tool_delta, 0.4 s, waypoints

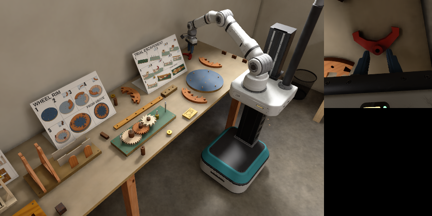R 243 1086 1923, 0 100 0, -46 0 89, 35. Base. Camera 1113, 0 67 74, 100 0 0

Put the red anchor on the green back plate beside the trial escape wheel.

R501500524 B500500500
